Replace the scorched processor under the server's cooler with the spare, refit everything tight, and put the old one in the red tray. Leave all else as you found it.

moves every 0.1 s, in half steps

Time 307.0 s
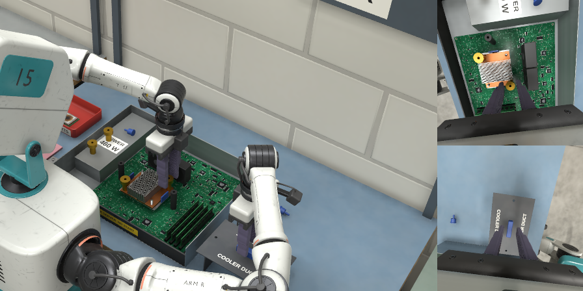C542 R535802500500600500444500417035e536749426 L487810558500600500555500584034e413729567

hold
L500500500500502500466
hold
hold
hold
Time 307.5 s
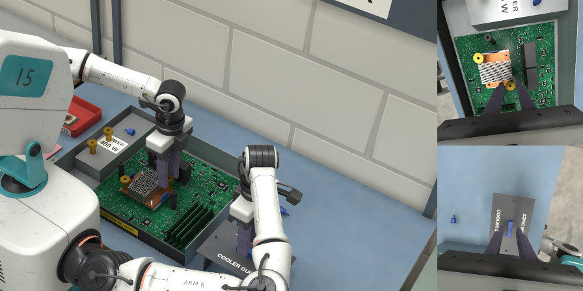C542 R535802500500600500444500417035e536749426 L487810558500600500555500583034e413729567

hold
hold
L500500500500506500500
L500500500500544500500
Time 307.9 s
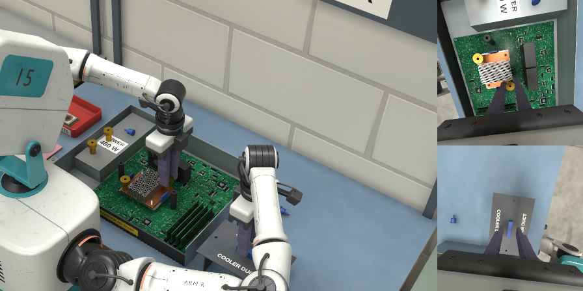C542 R535802500500600500444500417035e536749426 L487810558500600500557500582023e413729567

L500500500500584500500
L500500500500602500500
L500500500500606500500
L500500500500606500500e502514509
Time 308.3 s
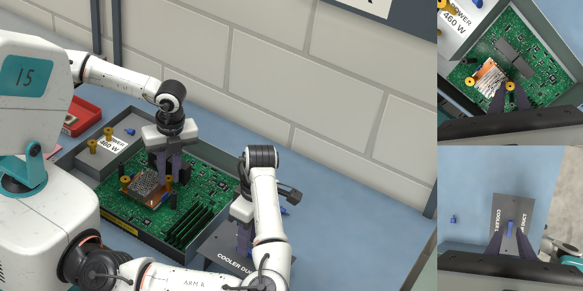C542 R535802500500600500444500417035e536749426 L487810558500600500597500525023e413733570

L500500500500600500500
L500500500500576500500
L500500500500550500500
L500500500500538500500
